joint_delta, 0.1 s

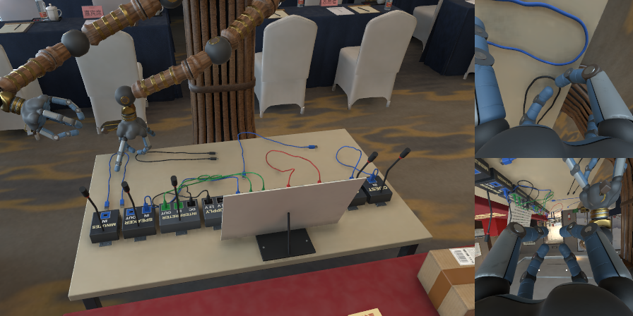R joints 82 68 -79 53 128 -108 -145, 551 -637 274, 10 90 -42, -59 40 70, 37, tips 0 -28 179, 29 0 179, 0 29 179, -29 0 179. L joints -44 68 -94 42 77 -71 147, 402 -470 17, 0 0 -100, -52 -85 1, 13, tips 0 17 163, 141 0 162, 0 -16 163, -142 0 161. Torso joints 384. Base. Camera 1774 -275 965, -79 15 -60, 19 98 0

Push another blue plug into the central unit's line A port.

R500500500500500500500501t500499499i500500500m500500500r501500500 L500500500500500500500501t500500499i506500496m500500501r496500497 B500500500
